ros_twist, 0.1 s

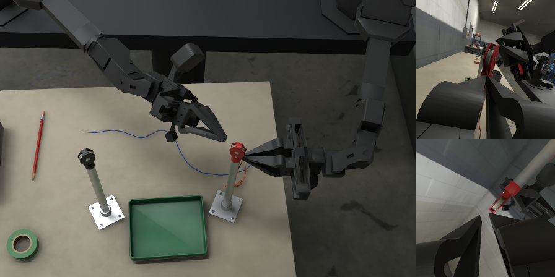R 591 83 313, 60 79 12, -41 43 -80, 12. L 609 136 259, 2 -100 0, -100 -2 -3, 2. Camera 1031 22 1178, -45 4 -89, 1 100 4

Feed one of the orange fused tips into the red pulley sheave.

right_twist: {linear: {x: 0.000, y: 0.000, z: 0.000}, angular: {x: 0.00, y: 0.00, z: 0.00}}
right_gripper: {position: 0.012}
left_twist: {linear: {x: 0.000, y: 0.000, z: 0.000}, angular: {x: 0.00, y: 0.00, z: 0.00}}
left_gripper: {position: 0.001}
